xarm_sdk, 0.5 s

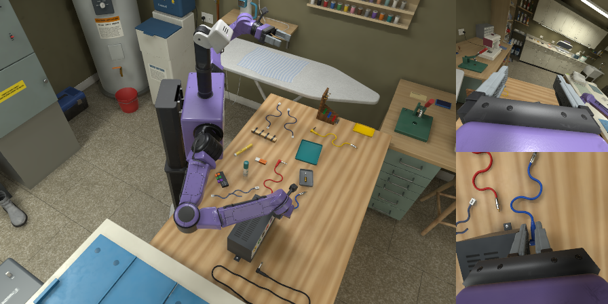R 387 -379 87, 21 37 -91, 87 -49 0, 17. L 392 245 525, 83 -55 -10, -52 -83 19, 94. Base. Camera 167 -1108 1267, -1 67 -74, 100 2 0
right.set_servo_cartesian([386.7, -379.1, 86.7, 179.7, -24.9, 60.7])
right.set_gripper_position(152)
left.set_servo_cartesian([391.6, 245.2, 525.4, 117.9, -77.7, 29.3])
left.set_gripper_position(850)
base.move(0.0, 0.0, 0.0)

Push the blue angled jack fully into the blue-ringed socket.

right.set_servo_cartesian([402.5, -401.5, 110.4, 180.1, -25.2, 60.8])
left.set_servo_cartesian([392.4, 244.7, 525.2, 118.1, -77.7, 29.2])
base.move(0.1, 0.0, 0.0)
